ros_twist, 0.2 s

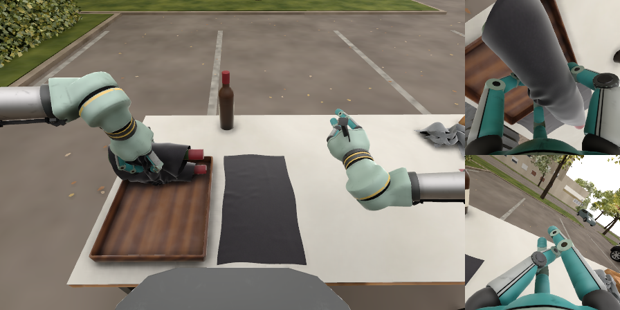R 616 -286 1030, 100 1 0, 1 -100 0, 30, tips 0 34 129, 13 12 156, -15 8 156. L 506 226 972, 30 -1 -96, 96 1 30, 52, tips 0 50 147, 17 -21 144, -16 -20 144. Base. Head 0 45. Camera 108 0 1396, 70 0 -71, 0 -100 0

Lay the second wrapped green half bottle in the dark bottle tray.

right_twist: {linear: {x: 0.000, y: 0.000, z: 0.000}, angular: {x: 0.00, y: 0.00, z: 0.00}}
right_gripper: {position: 0.030}
right_thumb: {thumb_x: 0.000, thumb_y: 0.000, thumb_z: 0.000}
right_index: {index_x: 0.000, index_y: 0.000, index_z: 0.000}
right_middle: {middle_x: 0.000, middle_y: 0.000, middle_z: 0.000}
left_twist: {linear: {x: -0.010, y: 0.014, z: -0.043}, angular: {x: 0.00, y: 0.00, z: 0.00}}
left_gripper: {position: 0.038}
left_thumb: {thumb_x: 0.000, thumb_y: 0.000, thumb_z: 0.000}
left_index: {index_x: 0.000, index_y: 0.000, index_z: 0.000}
left_middle: {middle_x: 0.000, middle_y: 0.000, middle_z: 0.000}
cmd_vel: {linear: {x: 0.000, y: 0.000}, angular: {z: 0.00}}
head: {pan: 0.00, tilt: 0.00}
